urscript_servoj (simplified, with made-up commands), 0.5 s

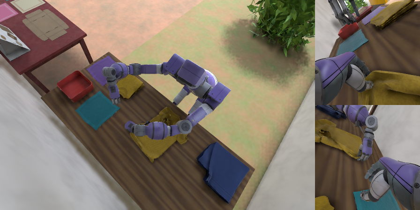R joints 98 55 -20 83 89 -102 -35, 552 -342 133, 0 0 -100, 57 82 0, 37, tips 15 20 124, 21 72 126, 4 72 125, -13 73 122. L joints 119 -2 -72 46 95 -70 -42, 617 -134 15, 0 3 -100, -7 100 3, 10, tips 15 -34 124, 21 -62 125, 4 -55 125, -13 -52 122. Torso joints 250. Base. Camera 817 210 1196, -36 -26 -89, -67 74 6
right: servoj([1.7172, 0.9555, -0.3560, 1.4544, 1.5515, -1.7802, -0.6090])
right: rq_move(157)
right: set_thumb([0.015, 0.020, 0.124])
right: set_index([0.021, 0.072, 0.126])
right: set_middle([0.004, 0.072, 0.125])
right: set_ring([-0.013, 0.073, 0.122])
left: servoj([2.0843, -0.0401, -1.2646, 0.8045, 1.6585, -1.2286, -0.7384])
left: rq_move(228)
left: set_thumb([0.015, -0.034, 0.124])
left: set_index([0.021, -0.062, 0.125])
left: set_middle([0.004, -0.055, 0.125])
left: set_ring([-0.013, -0.052, 0.122])
set_torso([0.250])
set_base([0.000, 0.000, 0.0000])

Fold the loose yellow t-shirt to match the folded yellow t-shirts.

right: servoj([1.7189, 0.9541, -0.3574, 1.4520, 1.5502, -1.7806, -0.6097])
right: set_thumb([0.014, 0.020, 0.124])
right: set_index([0.021, 0.073, 0.125])
right: set_middle([0.004, 0.073, 0.125])
right: set_ring([-0.013, 0.074, 0.122])
left: servoj([2.0773, -0.0296, -1.2687, 0.8156, 1.6529, -1.2294, -0.7372])
left: rq_move(255)
left: set_thumb([0.015, -0.043, 0.125])
left: set_index([0.021, -0.053, 0.126])
left: set_middle([0.004, -0.047, 0.126])
left: set_ring([-0.013, -0.047, 0.121])
set_base([0.000, 0.000, -0.0002])
